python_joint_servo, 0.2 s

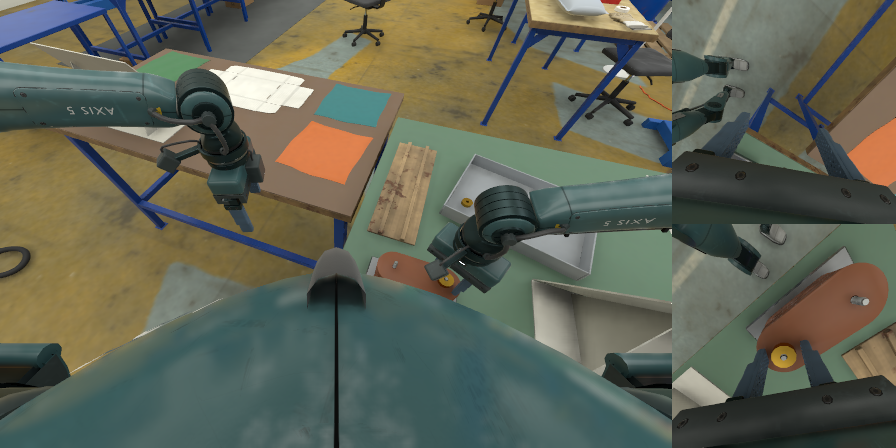R joints 94 57 -124 133 -110 66 125, 300 -216 946, -1 1 -100, 72 69 0, 42. L joints 100 43 -109 113 -88 76 -20, 414 166 1034, 0 0 -100, 100 4 0, 86. Torso joints 503. Base. Head 0 55. Camera 101 0 1419, 57 0 -82, 0 -100 0
right.servo_j([1.647, 1.000, -2.167, 2.322, -1.914, 1.156, 2.186])
right.gripper.move(0.042)
left.servo_j([1.751, 0.759, -1.907, 1.971, -1.533, 1.324, -0.347])
left.gripper.move(0.086)
torso.move(0.503)
base.move(0.000, 0.000, 0.000)
head.move(0.001, 0.960)

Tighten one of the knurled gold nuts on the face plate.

right.servo_j([1.666, 0.992, -2.191, 2.324, -1.917, 1.145, 1.751])
head.move(0.001, 0.959)
